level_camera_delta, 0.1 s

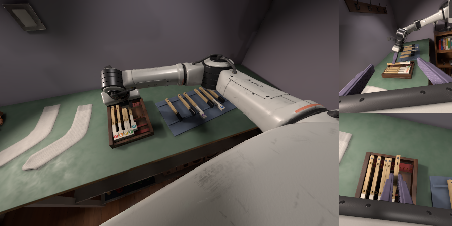R -207 414 396, -18 87 47, 93 0 37, 11. L -458 238 82, 71 12 70, 68 13 -72, 128. Base. Head -27 50. Camera 499, 0 77 64, 100 0 0

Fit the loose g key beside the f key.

R501505500500500500489 L500500500 E500500
